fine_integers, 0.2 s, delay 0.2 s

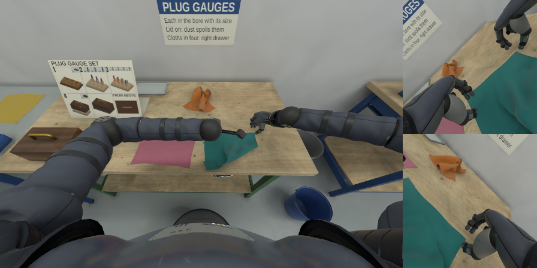R 540 -272 956, 0 0 -100, 99 17 0, 26, tips 15 27 124, 24 67 125, 6 67 126, -10 40 66, -21 39 59. L 484 -58 977, 5 0 -100, -98 17 -5, 25, tips 15 -27 124, 23 -67 125, 6 -67 125, -10 -40 66, -21 -39 60. Base. Head 0 54. Camera 123 0 1493, 58 0 -81, 0 -100 0
54043,-27207,95608,-20207,-24011,-41,2555,1514,2654,12395,2365,6725,12514,637,6693,12580,-1025,4012,6587,-2111,3902,5938,48361,-5812,97748,-19978,23712,-560,2524,1465,-2675,12442,2325,-6705,12503,608,-6692,12508,-993,-4009,6602,-2119,-3894,5955,0,0,0,16,9493

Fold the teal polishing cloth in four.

53253,-26732,93385,-20578,-23699,-64,2573,1522,2622,12401,2367,6718,12516,635,6695,12584,-959,4028,6613,-2143,3915,5978,53414,-3953,93805,-20040,24203,-6,2539,1482,-2707,12454,2327,-6633,12530,607,-6656,12527,-994,-4008,6592,-2103,-3878,5907,18,0,-1,12,9492
